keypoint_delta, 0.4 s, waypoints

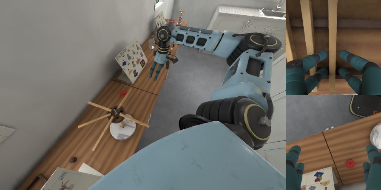R 104 401 469, 0 100 -1, -65 0 -76, 112, tips 18 -66 131, 19 67 131, -19 66 131, -19 -66 131. L -636 701 -278, 1 100 0, 44 0 90, 20, tips 19 18 131, 19 -18 131, -19 -18 131, -19 18 131. Base. Camera 740, 0 81 58, 100 0 0

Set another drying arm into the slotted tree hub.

R500500500t500500500i500500500m500500500r500500500 L500500500496500492504500509t500495500i500505500m500504501r500494500 B500500500
